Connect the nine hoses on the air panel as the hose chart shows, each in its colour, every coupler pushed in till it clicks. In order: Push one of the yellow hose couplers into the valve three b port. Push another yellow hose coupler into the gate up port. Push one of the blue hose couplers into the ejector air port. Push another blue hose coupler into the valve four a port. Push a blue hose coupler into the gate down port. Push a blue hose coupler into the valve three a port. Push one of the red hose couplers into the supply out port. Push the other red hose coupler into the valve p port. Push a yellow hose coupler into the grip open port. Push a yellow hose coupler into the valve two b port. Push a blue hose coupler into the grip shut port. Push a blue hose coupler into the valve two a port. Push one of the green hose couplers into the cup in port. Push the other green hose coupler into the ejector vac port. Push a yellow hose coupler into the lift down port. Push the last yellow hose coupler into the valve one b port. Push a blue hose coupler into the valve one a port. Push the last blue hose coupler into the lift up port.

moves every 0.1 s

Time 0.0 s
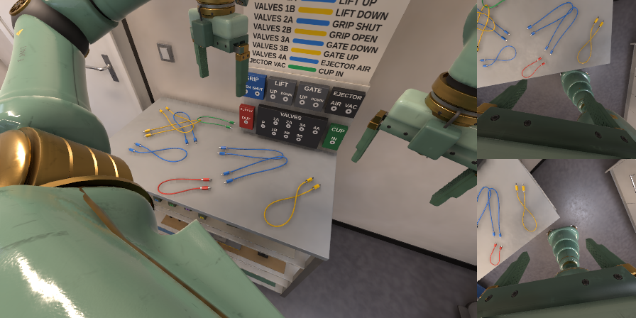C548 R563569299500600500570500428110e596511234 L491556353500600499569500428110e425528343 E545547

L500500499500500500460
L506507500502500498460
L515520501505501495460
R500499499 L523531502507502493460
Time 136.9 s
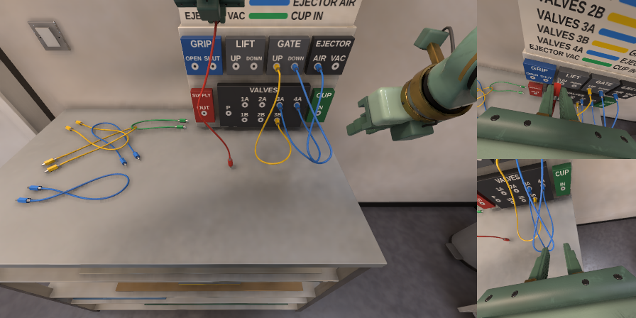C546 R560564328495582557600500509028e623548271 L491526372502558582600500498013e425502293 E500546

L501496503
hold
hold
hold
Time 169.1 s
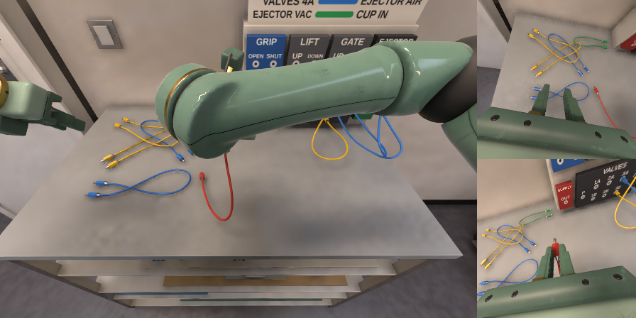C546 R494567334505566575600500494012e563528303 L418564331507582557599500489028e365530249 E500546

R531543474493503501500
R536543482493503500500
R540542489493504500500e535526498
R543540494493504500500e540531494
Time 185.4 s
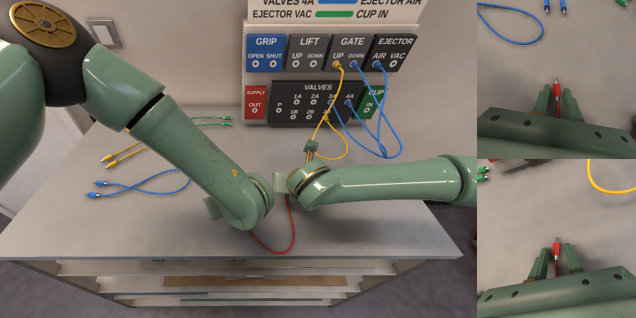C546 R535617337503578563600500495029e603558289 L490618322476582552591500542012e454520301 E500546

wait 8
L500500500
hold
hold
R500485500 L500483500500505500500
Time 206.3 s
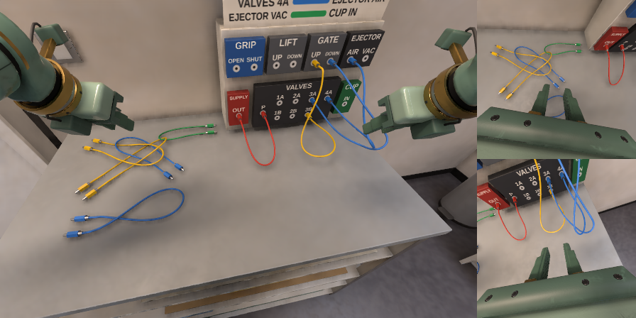C546 R568565330495582557600500509028e630536260 L442564332507582557599500488028e375514263 E500546

B488528470
B485535464
B485536462
B486533465
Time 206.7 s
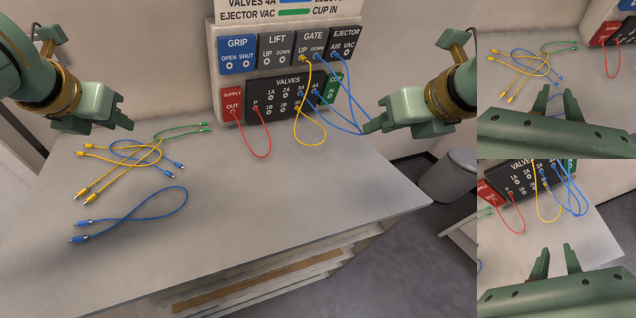C546 R569564330495582557600500509028e632536262 L442564332507582557599500488028e377514263 E500546

B489526472
B493516483
hold
hold
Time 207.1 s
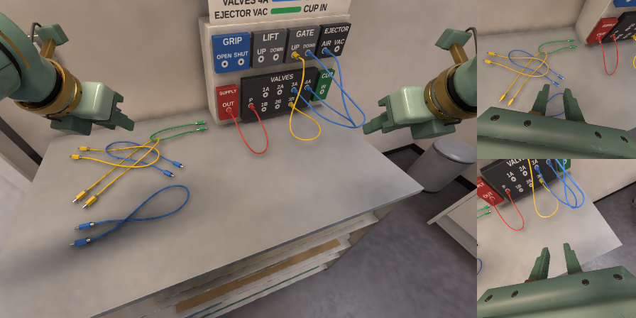C546 R569564330495582557600500509028e631536259 L442564332507582557599500488028e376514264 E500546

hold
hold
hold
hold
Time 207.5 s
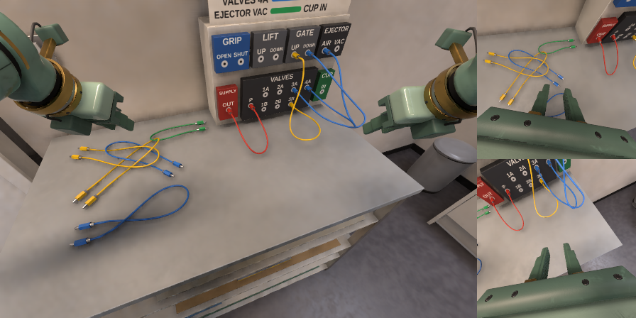C546 R569564330495582557600500509028e630536259 L442564332507582557599500488028e376514264 E500546

hold
L484505507500491500500
L467511515500481500500
L457515520500475500500
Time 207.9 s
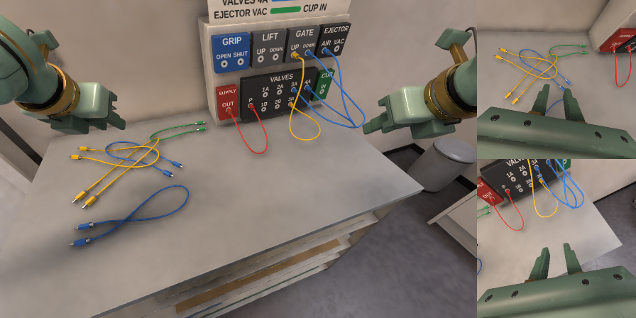C546 R569564330495582557600500509028e630536259 L433567337496582557600500507028e375515264 E500546

L453517522500471500500
L450517522500470500500
L449517522500469500500e503509511
L449518521500469500500e505510514
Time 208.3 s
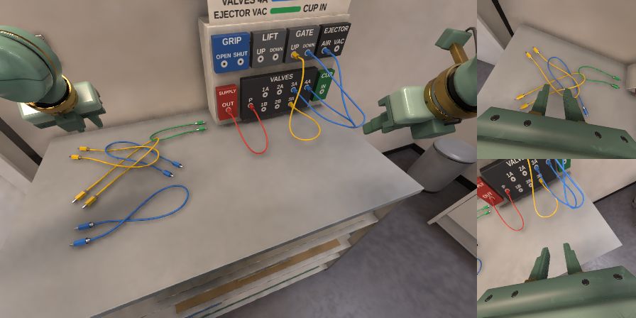C546 R569564330495582557600500509028e630536259 L411575347472582549586499550028e376518268 E500546

L449518521500469501500e507512517
L449517521501469501500
L450518521501469500500
L451518520500470500500
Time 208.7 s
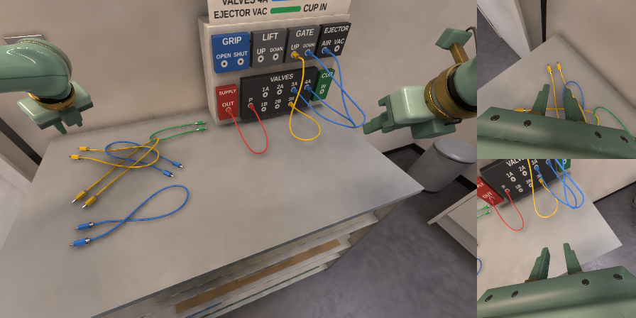C546 R569564330495582557600500509028e630536259 L389583357452582531554500584028e380522276 E500546

L453518519500470501500
L458524517501473501500e520522527
L466530514501478501500
L476534509501485500500
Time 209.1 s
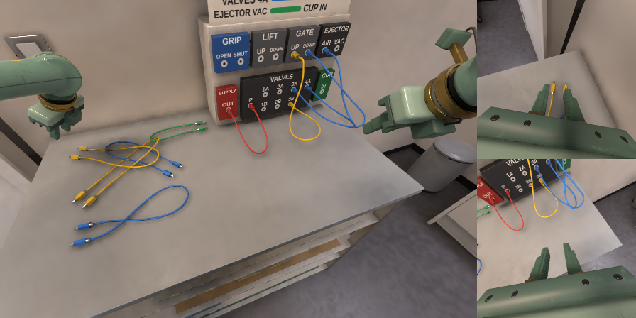C546 R569564330495582557600500509028e630536259 L372595364444582511520500598028e390531287 E500546

L487534506501492500500
L494530503
L498524501501499501500
L499514500
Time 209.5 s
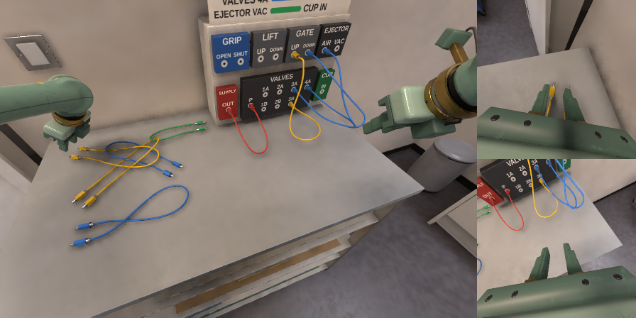C546 R569564330495582557600500509028e630536259 L370607365443582508514500599028e394539291 E500546

L500504500500500500500
hold
hold
hold
L500509498
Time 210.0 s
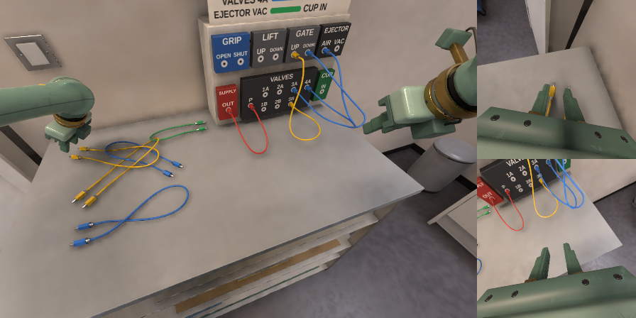C546 R569564330495582557600500509028e630536259 L370608365443582508514500599028e394540292 E500546

L500517497
L499519497
L500517498
L500515499
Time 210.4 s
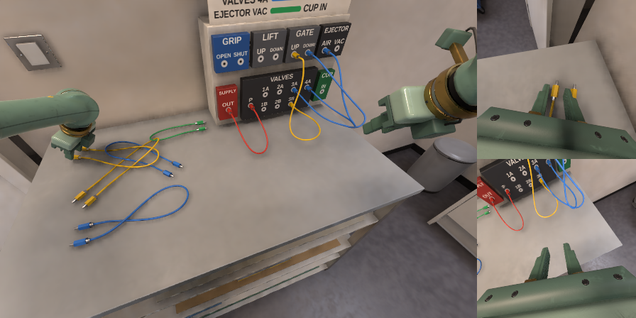C546 R569564330495582557600500509028e630536259 L370616364443582508514500599028e395544292 E500546

L500511499
L500506499
hold
hold
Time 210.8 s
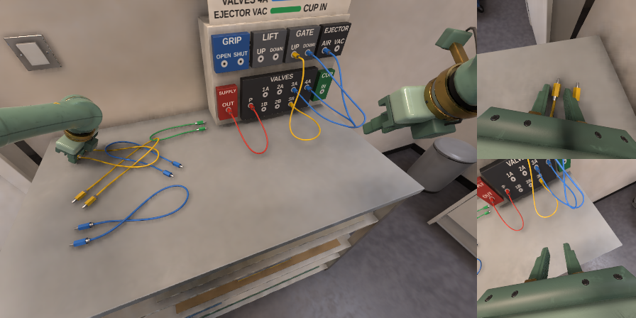C546 R569564330495582557600500509028e630536259 L370619364443582508514500599028e395546292 E500546

L500499500500500500472
hold
hold
hold
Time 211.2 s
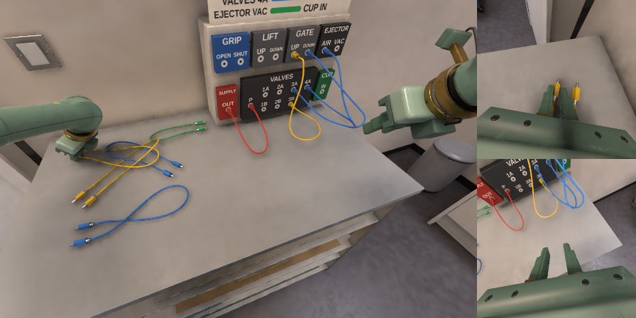C546 R569564330495582557600500509028e630536259 L370619364443582508514500599013e396546292 E500546

L501497499
L506482499500502500500
L512466499500505500500e490475493
L521456498500508500500
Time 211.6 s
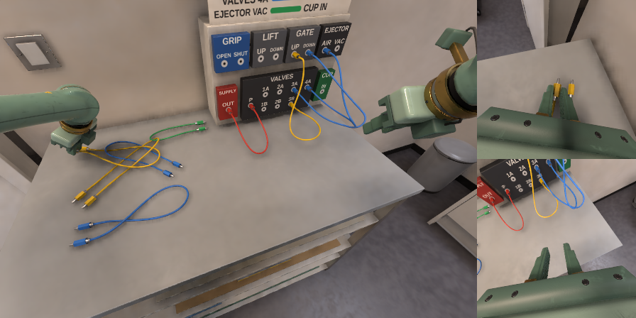C546 R569564330495582557600500509028e630536259 L374609364443582512520500598013e393540291 E500546

L529453497500510501500
L536456497500512502500
L542462496500512503500
L549470494501513504500
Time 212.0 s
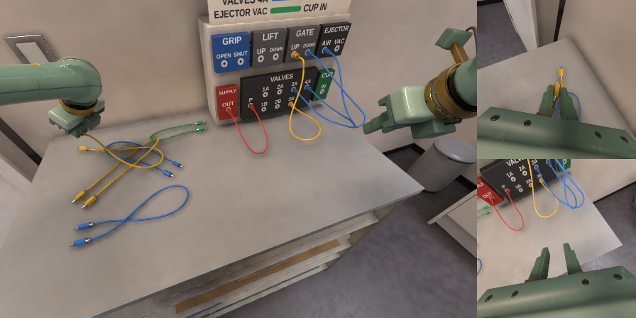C546 R569564330495582557600500509028e630536259 L390591362444579523538500593013e390529287 E500546

L554478493501514504500e509480502
L556483493502514504500
L557487493502513504500
L558489493502513504500
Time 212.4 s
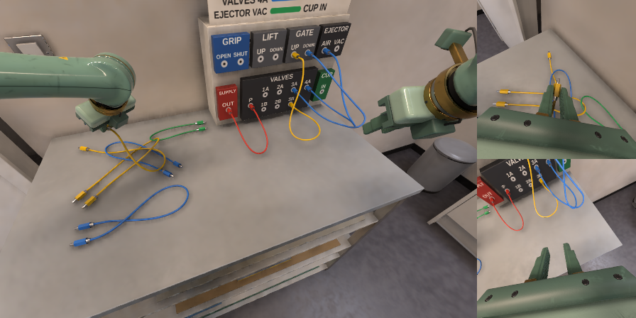C546 R569564330495582557600500509028e630536259 L415584359445575537556500583013e395521289 E500546

L559488493502514504500
L558488492502514503500
L557489492503514503500
L558488493504514503500
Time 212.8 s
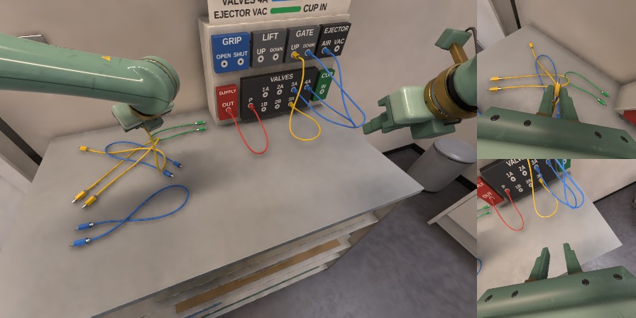C546 R569564330495582557600500509028e630536259 L441579355451570552573500569013e406516293 E500546

L558488493503513503500
L558488492503514503500
L557485492504514503500
L554479492505514502500
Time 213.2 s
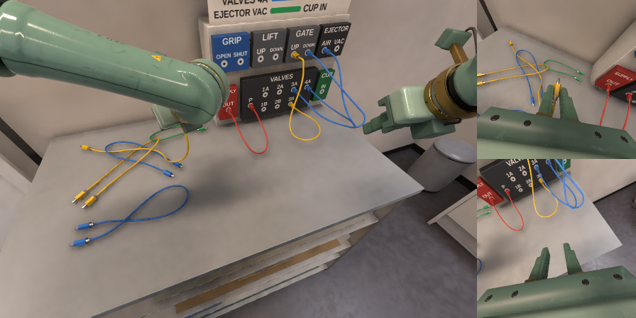C546 R569564330495582557600500509028e630536259 L466573352460564565585500552013e422511297 E500546

L552474492505513502500
L548466493506513503500
L543459493507513503500
L535453493507511503500
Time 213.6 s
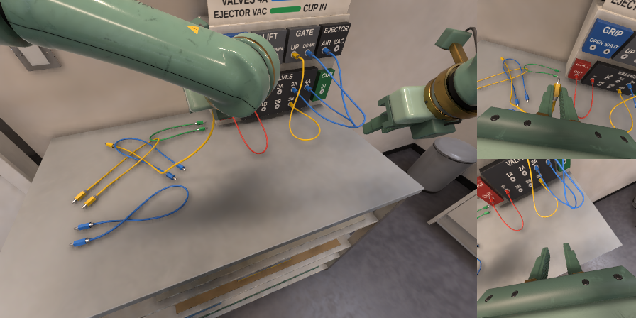C546 R569564330495582557600500509028e630536259 L486557348471556578594500534013e433503295 E500546

L528448494507510502500
L523445494507509502500
L520444494507509502500
L516442495507508502500e498486489
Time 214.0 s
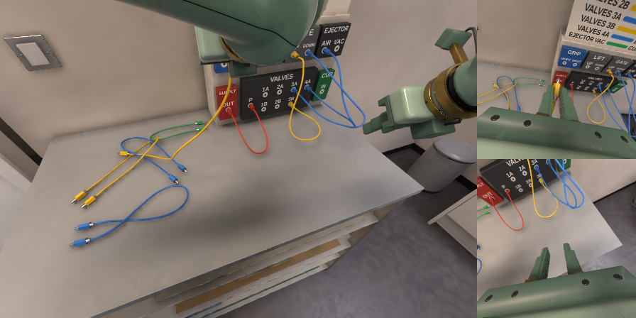C546 R569564330495582557600500509028e630536259 L497533346481547586598500521013e436494289 E500546

L513441495507508501500e496487489
L509441496506508501500e495486488
L506441496506507501500e494488489
L504440495506506500500e494490490
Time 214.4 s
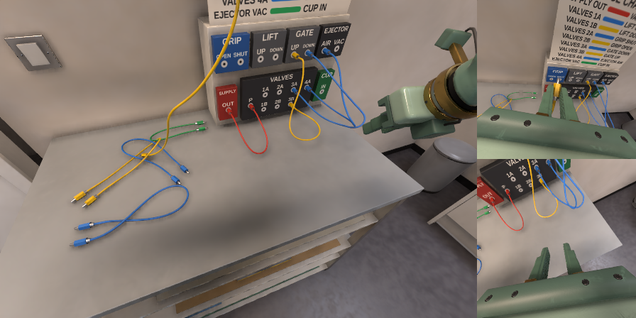C546 R569564330495582557600500509028e630536259 L500507344491539592599500510013e434489284 E500546

L502442496505506500500
L500446497505506500500
L498451497505505500500
L498457497504504500500
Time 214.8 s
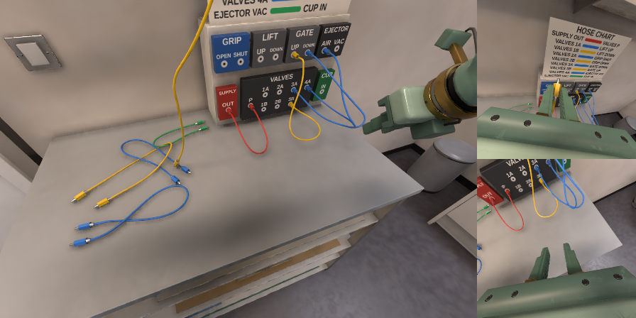C546 R569564330495582557600500509028e630536259 L500486343498533594600500503013e432485280 E500546

L499466497503504500500
L500480498
hold
hold
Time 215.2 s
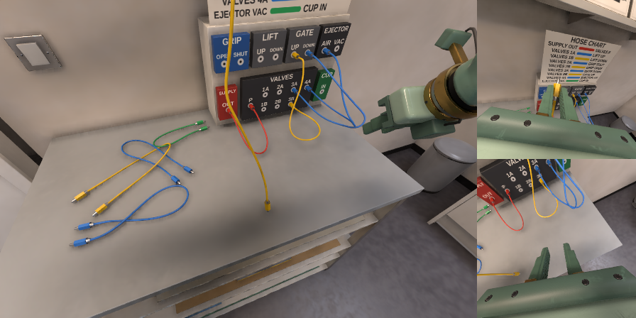C546 R569564330495582557600500509028e630536259 L500477343501531595600500499013e432484279 E500546

hold
hold
hold
hold
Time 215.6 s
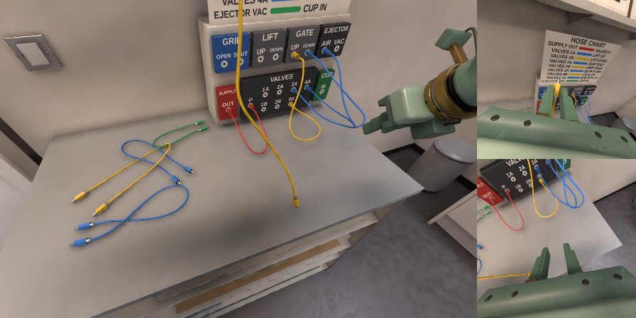C546 R569564330495582557600500509028e630536259 L500477343501531595600500499013e432484279 E500546

hold
hold
hold
L500500499
